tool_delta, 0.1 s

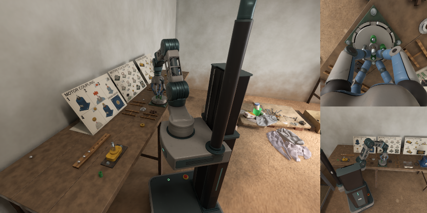R -22 536 1207, 0 100 0, -95 0 33, 25, tips 0 -22 156, 21 0 156, 0 22 157, -23 0 157. Base. Camera 617, 0 49 87, 100 1 0

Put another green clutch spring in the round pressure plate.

R501500478500500500514t500489501i511500501m500503500r496500500 B500500500
